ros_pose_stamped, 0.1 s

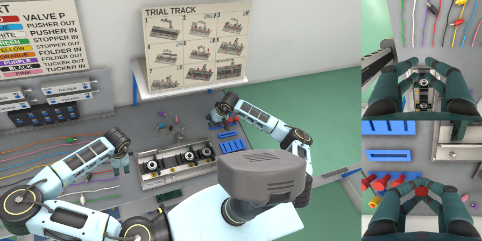R 517 -255 74, 14 -1 -99, -2 100 -1, 0, tips 19 -5 129, 19 5 129, -19 5 130, -19 -5 130. L 375 230 149, 0 0 -100, 100 -1 0, 11, tips 19 14 131, 19 -14 131, -19 -14 131, -19 14 131. Base. Camera -2 256 1107, 46 -29 -84, -30 -94 15
right_pose: {position: {x: 0.5168, y: -0.2548, z: 0.0740}, orientation: {x: -0.008, y: 0.997, z: -0.007, w: 0.072}}
right_gripper: {position: 0.0000}
right_thumb: {thumb_x: 0.0191, thumb_y: -0.0050, thumb_z: 0.1286}
right_index: {index_x: 0.0186, index_y: 0.0049, index_z: 0.1295}
right_middle: {middle_x: -0.0186, middle_y: 0.0048, middle_z: 0.1299}
right_ring: {ring_x: -0.0186, ring_y: -0.0051, ring_z: 0.1301}
left_pose: {position: {x: 0.3748, y: 0.2303, z: 0.1489}, orientation: {x: 0.712, y: 0.703, z: -0.001, w: 0.001}}
left_gripper: {position: 0.0112}
left_thumb: {thumb_x: 0.0186, thumb_y: 0.0136, thumb_z: 0.1307}
left_index: {index_x: 0.0186, index_y: -0.0138, index_z: 0.1307}
left_middle: {middle_x: -0.0186, middle_y: -0.0137, middle_z: 0.1309}
left_ring: {ring_x: -0.0186, ring_y: 0.0140, ring_z: 0.1305}
base: {forward: 0.0000, left: 0.0000, turn_left: 0.000}

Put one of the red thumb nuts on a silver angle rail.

right_pose: {position: {x: 0.4931, y: -0.2036, z: 0.0883}, orientation: {x: -0.038, y: 0.995, z: -0.032, w: 0.081}}
right_thumb: {thumb_x: 0.0185, thumb_y: 0.0133, thumb_z: 0.1177}
right_index: {index_x: 0.0186, index_y: -0.0241, index_z: 0.1087}
right_middle: {middle_x: -0.0186, middle_y: -0.0247, middle_z: 0.1084}
right_ring: {ring_x: -0.0186, ring_y: 0.0253, ring_z: 0.1082}
left_pose: {position: {x: 0.3748, y: 0.2306, z: 0.1488}, orientation: {x: 0.712, y: 0.703, z: -0.001, w: 0.001}}
left_thumb: {thumb_x: 0.0186, thumb_y: 0.0138, thumb_z: 0.1308}
left_index: {index_x: 0.0186, index_y: -0.0139, index_z: 0.1306}
left_middle: {middle_x: -0.0186, middle_y: -0.0130, middle_z: 0.1308}
left_ring: {ring_x: -0.0186, ring_y: 0.0141, ring_z: 0.1305}
base: {forward: 0.0000, left: 0.0001, turn_left: 0.000}
